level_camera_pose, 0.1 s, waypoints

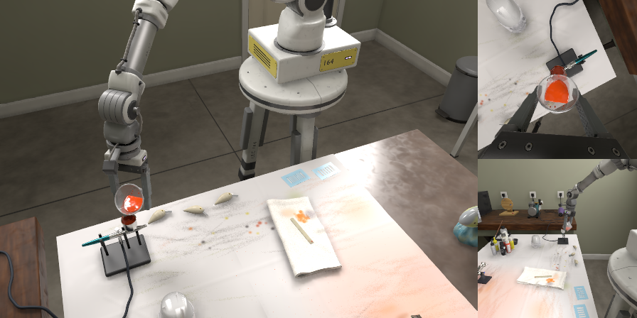R -249 696 630, -3 99 -15, -98 0 20, 63. Camera 844, 0 67 75, 100 0 0
R438674408497599485402500520063

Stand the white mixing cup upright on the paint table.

R438673408496598480402500521061
